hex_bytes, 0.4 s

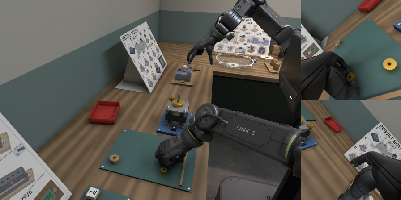R 231 309 861, 0 100 0, -100 0 10, 81, tips 13 -11 103, 20 88 105, 6 90 105, -8 34 56, -18 33 50. L 66 474 424, 0 100 0, 100 0 -2, 7, tips 15 -25 90, 15 -51 92, 6 -37 55, -8 -33 50, -18 -33 44. Base. Camera 482, 1 51 86, 100 -2 0

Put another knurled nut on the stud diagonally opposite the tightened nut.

80080080080080080000080080080080080080080080080080080080080080080086F82A6CB800800800FFF8008008008008008008007F37F68017F47F77FC7F57F2800800800
